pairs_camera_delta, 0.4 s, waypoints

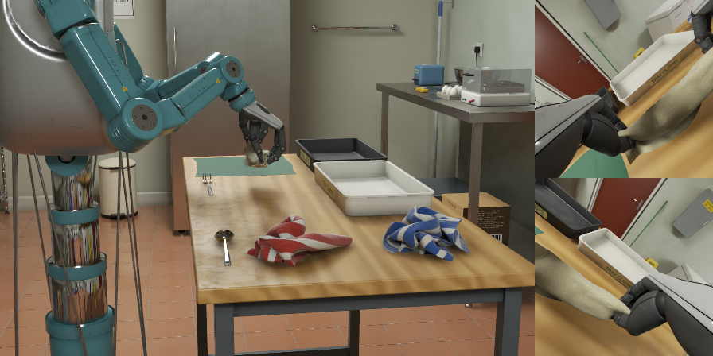R -6 -48 1798, -6 97 25, 100 4 7, 0, tips 15 41 122, 22 56 125, 5 57 124. L -35 -95 2017, 1 99 14, -100 2 -9, 0, tips 14 -36 125, 17 -50 125, 4 -48 126. Base. Camera 437, -1 -98 -21

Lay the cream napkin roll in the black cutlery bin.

R: position x=+0 y=+0 z=+0 grip=-1 thumb thumb_x=+1 thumb_y=+11 thumb_z=-4 index index_x=-1 index_y=-10 index_z=-4 middle middle_x=+0 middle_y=-4 middle_z=-2 | L: position x=+0 y=+0 z=+0 thumb thumb_x=+3 thumb_y=-22 thumb_z=-8 index index_x=+2 index_y=+14 index_z=-5 middle middle_x=+0 middle_y=+8 middle_z=-5 | base forward=+2 left=+7 turn_left=+0.0
